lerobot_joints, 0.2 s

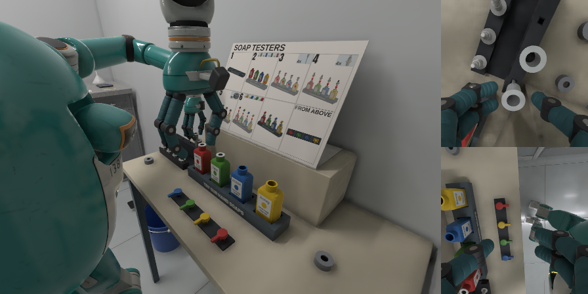R joints 121 67 -86 132 -63 79 69, 294 -122 275, -1 0 -100, -96 -29 1, 49, tips 0 -33 145, 12 32 147, -12 32 146. L joints 82 79 -78 117 -89 77 94, 404 277 122, 0 0 -100, 78 62 0, 39, tips 0 29 146, 12 -28 146, -12 -27 147. Torso joints 481. Base. Camera 210 -440 427, 34 83 -44, 92 -38 0
{"right_j1.pos": 121.5, "right_j2.pos": 66.8, "right_j3.pos": -86.3, "right_j4.pos": 131.7, "right_j5.pos": -63.0, "right_j6.pos": 78.6, "right_j7.pos": 69.5, "right_grip.pos": 39, "right_thumb_x.pos": 0.0, "right_thumb_y.pos": -33.5, "right_thumb_z.pos": 145.5, "right_index_x.pos": 11.5, "right_index_y.pos": 32.5, "right_index_z.pos": 146.7, "right_middle_x.pos": -11.5, "right_middle_y.pos": 32.2, "right_middle_z.pos": 146.4, "left_j1.pos": 81.6, "left_j2.pos": 78.6, "left_j3.pos": -77.8, "left_j4.pos": 116.6, "left_j5.pos": -88.9, "left_j6.pos": 76.8, "left_j7.pos": 94.4, "left_grip.pos": 31, "left_thumb_x.pos": 0.0, "left_thumb_y.pos": 29.0, "left_thumb_z.pos": 145.6, "left_index_x.pos": 11.5, "left_index_y.pos": -27.6, "left_index_z.pos": 146.2, "left_middle_x.pos": -11.5, "left_middle_y.pos": -27.0, "left_middle_z.pos": 146.7, "t1.pos": 480.7, "forward.pos": 0.0, "left.pos": 0.0, "turn_left.pos": 0.0}

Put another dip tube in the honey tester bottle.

{"right_j1.pos": 121.5, "right_j2.pos": 66.8, "right_j3.pos": -86.3, "right_j4.pos": 131.8, "right_j5.pos": -63.0, "right_j6.pos": 78.6, "right_j7.pos": 69.5, "right_grip.pos": 39, "right_thumb_x.pos": 0.0, "right_thumb_y.pos": -33.0, "right_thumb_z.pos": 145.5, "right_index_x.pos": 11.5, "right_index_y.pos": 32.0, "right_index_z.pos": 146.7, "right_middle_x.pos": -11.5, "right_middle_y.pos": 32.5, "right_middle_z.pos": 146.4, "left_j1.pos": 81.6, "left_j2.pos": 78.6, "left_j3.pos": -77.8, "left_j4.pos": 116.7, "left_j5.pos": -88.9, "left_j6.pos": 76.8, "left_j7.pos": 94.4, "left_grip.pos": 24, "left_thumb_x.pos": 0.0, "left_thumb_y.pos": 24.0, "left_thumb_z.pos": 145.6, "left_index_x.pos": 11.5, "left_index_y.pos": -23.6, "left_index_z.pos": 147.2, "left_middle_x.pos": -11.5, "left_middle_y.pos": -22.0, "left_middle_z.pos": 146.7, "t1.pos": 480.7, "forward.pos": 0.0, "left.pos": 0.0, "turn_left.pos": 0.0}
